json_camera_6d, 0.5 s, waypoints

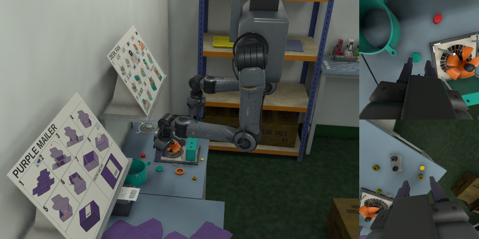R 91 -18 2089, 0 86 50, 84 -27 46, 54. L -91 176 1780, -18 77 61, 51 -45 73, 34. Base. Camera 1134, 0 -86 -51
{"right": {"position": [0.091, -0.018, 2.089], "rotation": [-0.537, -0.425, 0.729, 0.844, -0.272, 0.462], "gripper": 0.054}, "left": {"position": [-0.091, 0.176, 1.780], "rotation": [-0.838, -0.444, 0.317, 0.515, -0.450, 0.730], "gripper": 0.034}, "base": [0.000, 0.000, 0.000]}

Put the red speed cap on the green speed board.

{"right": {"position": [0.094, 0.013, 2.136], "rotation": [-0.591, -0.413, 0.693, 0.807, -0.304, 0.506], "gripper": 0.054}, "left": {"position": [-0.171, 0.154, 1.857], "rotation": [-0.806, -0.461, 0.372, 0.568, -0.423, 0.706], "gripper": 0.034}, "base": [0.000, 0.000, 0.000]}
